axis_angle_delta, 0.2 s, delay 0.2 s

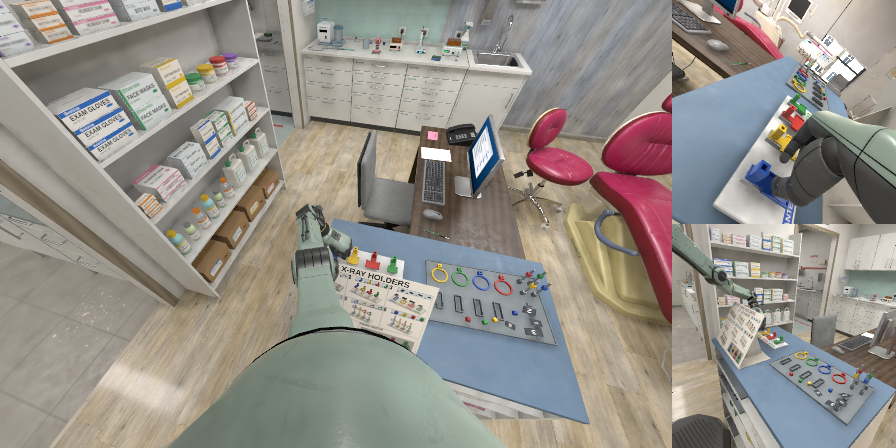R 682 1 51, 0 0 -100, -24 -97 0, 12, tips 18 34 148, 20 79 150, 8 53 90, -13 48 79. Base. Camera 106 2 944, 64 2 -77, 3 -100 0

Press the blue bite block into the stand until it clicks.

position: -0.1 0.2 -0.7; rotation: 0.99 -0.07 0.15 0.8; gripper: 1.4; thumb: 0.2 -0.2 0.1; index: 0.0 0.0 0.0; middle: 0.0 0.0 0.0; ring: 0.0 0.0 0.0
base: 0.0 0.0 0.0
